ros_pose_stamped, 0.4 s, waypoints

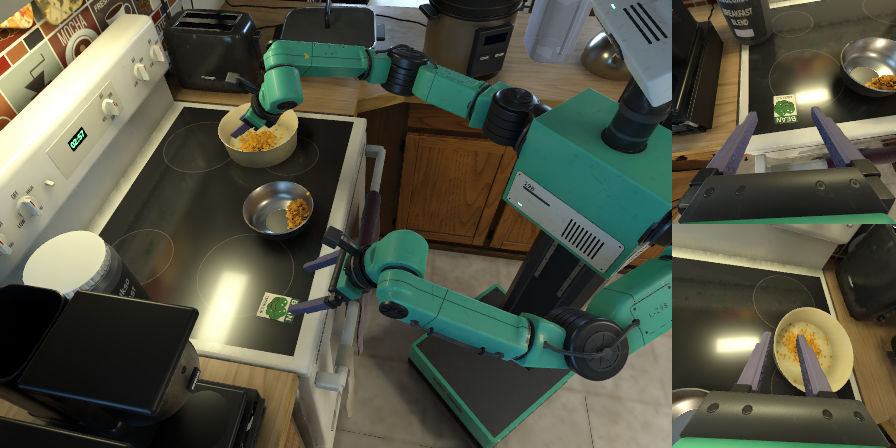R 488 -617 1066, 24 -67 -70, -82 -53 22, 36. L 584 -182 1022, 49 -56 -67, -75 -66 0, 80. Camera 740 196 1705, -33 -53 -78, -83 56 -4
right_pose: {position: {x: 0.4883, y: -0.6170, z: 1.0661}, orientation: {x: 0.828, y: -0.404, z: 0.280, w: 0.271}}
right_gripper: {position: 0.0363}
left_pose: {position: {x: 0.5844, y: -0.1818, z: 1.0222}, orientation: {x: 0.832, y: -0.378, z: 0.371, w: 0.166}}
left_gripper: {position: 0.0800}

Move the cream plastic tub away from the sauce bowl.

right_pose: {position: {x: 0.4877, y: -0.6142, z: 1.0884}, orientation: {x: 0.827, y: -0.405, z: 0.279, w: 0.272}}
left_pose: {position: {x: 0.5823, y: -0.1794, z: 1.0446}, orientation: {x: 0.832, y: -0.378, z: 0.370, w: 0.167}}
